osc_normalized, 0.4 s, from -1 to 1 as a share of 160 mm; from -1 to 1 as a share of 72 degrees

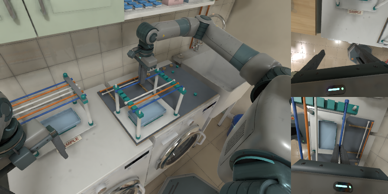R 596 -122 215, 7 -4 -100, 95 -30 8, 7. L 532 435 265, 0 0 -100, 0 -100 0, 128. Base. Camera 232 421 736, 37 -61 -70, -81 -58 7

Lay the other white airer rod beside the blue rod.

[0.002, 0.003, 0.001, -0.005, -0.004, 0.001, 0.66, 0.000, 0.000, 0.000, 0.000, 0.000, 0.000, -1.00, 0.000, 0.000, 0.000]
